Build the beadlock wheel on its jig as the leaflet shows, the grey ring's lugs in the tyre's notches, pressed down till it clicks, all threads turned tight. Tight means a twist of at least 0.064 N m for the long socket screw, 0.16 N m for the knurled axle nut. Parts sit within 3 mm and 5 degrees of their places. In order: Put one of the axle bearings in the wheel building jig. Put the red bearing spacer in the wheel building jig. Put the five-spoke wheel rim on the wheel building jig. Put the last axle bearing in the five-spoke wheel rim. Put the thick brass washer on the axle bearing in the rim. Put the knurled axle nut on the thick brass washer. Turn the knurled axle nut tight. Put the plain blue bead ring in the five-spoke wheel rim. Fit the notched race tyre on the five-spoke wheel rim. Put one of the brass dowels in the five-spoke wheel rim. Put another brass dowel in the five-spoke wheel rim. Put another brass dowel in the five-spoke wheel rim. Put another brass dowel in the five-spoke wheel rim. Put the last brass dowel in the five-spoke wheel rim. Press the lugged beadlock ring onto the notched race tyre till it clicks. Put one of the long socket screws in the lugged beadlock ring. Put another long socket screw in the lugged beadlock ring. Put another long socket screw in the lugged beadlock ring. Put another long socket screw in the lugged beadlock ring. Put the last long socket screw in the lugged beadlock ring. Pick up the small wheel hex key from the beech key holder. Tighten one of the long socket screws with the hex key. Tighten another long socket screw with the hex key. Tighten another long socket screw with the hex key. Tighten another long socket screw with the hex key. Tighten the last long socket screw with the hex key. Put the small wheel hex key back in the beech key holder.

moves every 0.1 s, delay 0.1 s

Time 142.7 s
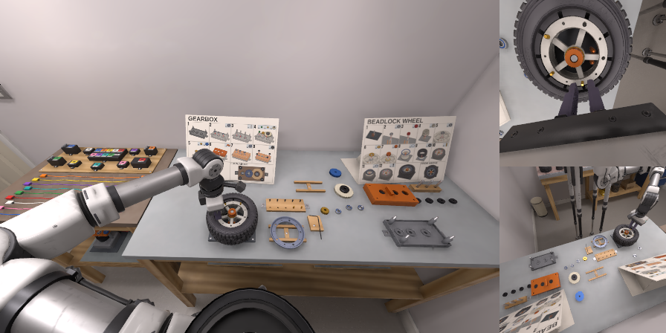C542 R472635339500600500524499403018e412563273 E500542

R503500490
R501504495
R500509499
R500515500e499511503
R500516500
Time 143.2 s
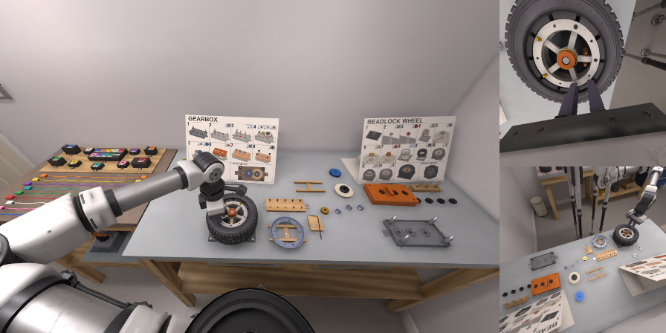C542 R473636336500600499524499403018e412563271 E500542

R500518500
R501519501
R502519502
R502514502
R502506502
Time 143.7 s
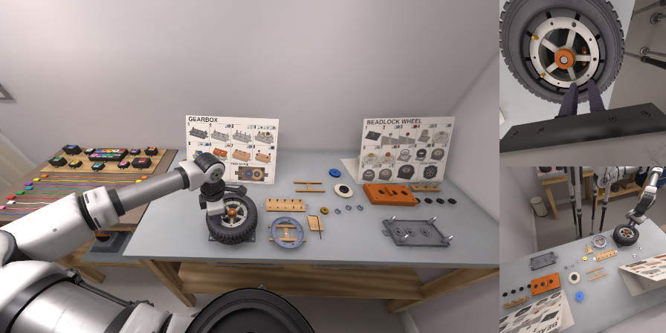C542 R472637337499600498524498403018e412564273 E500542

R502502502
R501502501
hold
hold
hold
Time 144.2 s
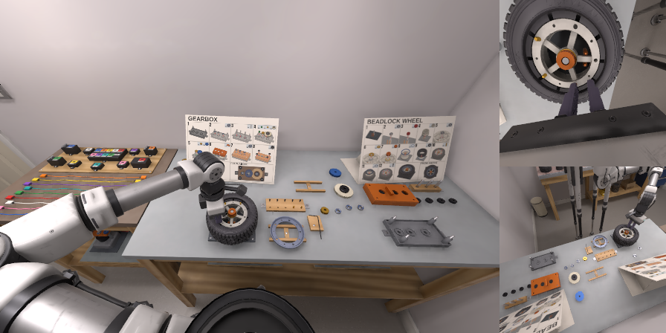C542 R473636336500600499524499403018e412564272 E500542

R500499500501502500500
R503495501501504500500
R517491506500504500500
R533490511500504500500
R545493516500504500500
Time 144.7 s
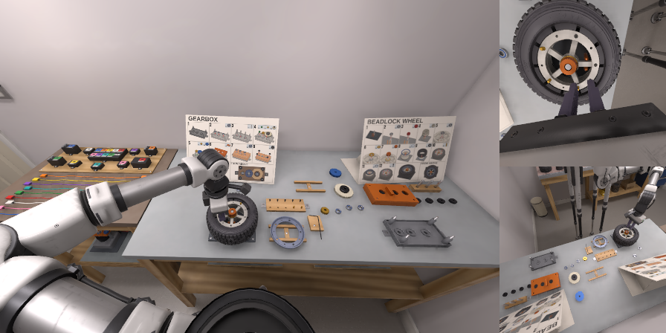C542 R478633338500600499519499402018e413563274 E500542

R550498517500504500500
R552500517500505500500
R552500517501505499500
R551501517501504499500
R550504517500504500500
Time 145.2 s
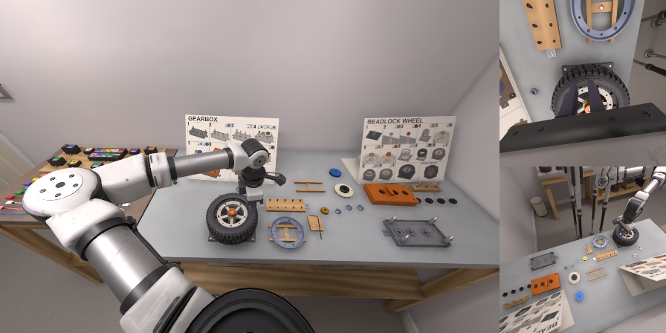C542 R504632346500600500511500401018e425561299 E500542

R549510517500504500500
R548516516500504499500
R547521515501505499500
R546523515501505500500
R545525515500504500500
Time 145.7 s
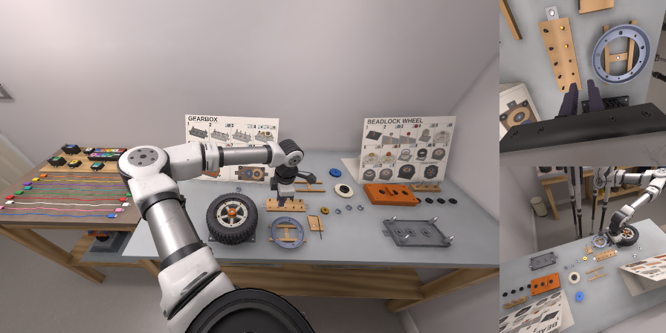C542 R531640354500600500502500400018e445565321 E500542

R542525514500504500500
R526521508
R509515503
R500512501501500499500
R499512500
